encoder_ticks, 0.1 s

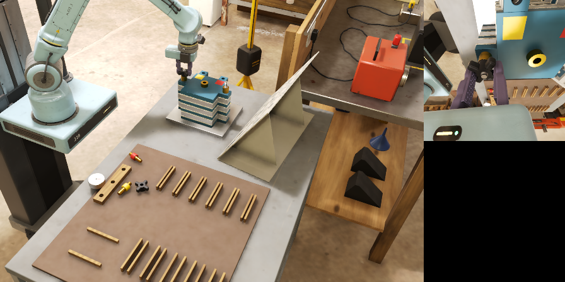R joints -39 26 -11 104 -9 59 90, 475 249 179, 0 0 -100, 99 16 0, 28. Torso joints 541. Base. Camera 1027 -869 962, -28 69 -66, 91 40 4
1601,2347,1921,3234,1941,2715,3075,28,541,0,0,2048

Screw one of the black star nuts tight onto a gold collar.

1601,2347,1920,3233,1940,2717,3077,0,541,0,0,2048
